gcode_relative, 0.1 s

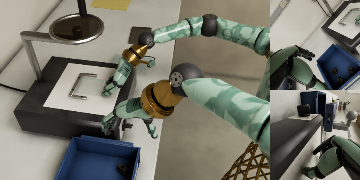R 583 -97 121, 70 -1 -71, 1 100 0, 25, tips 13 13 104, 13 65 105, 5 37 62. L 444 161 261, 0 0 -100, -100 0 0, 81, tips 13 10 103, 18 -89 104, 3 -89 105. Camera 366 499 723, 14 -70 -70, -98 -19 -1

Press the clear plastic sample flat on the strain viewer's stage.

T1 G91 G1 X0.0 Y0.0 Z0.0 A0.0 B0.0 C0.0 S28.4
